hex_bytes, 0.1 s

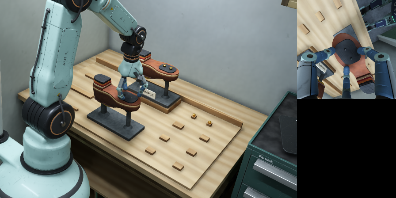R -22 764 1141, -1 100 -1, -99 -1 11, 64, tips 0 -40 146, 34 20 146, -34 20 146. Base. Camera 962, 4 57 82, 100 -7 0

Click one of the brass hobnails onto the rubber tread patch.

7E07B5797800800800B69800812801800800800800800800800800800
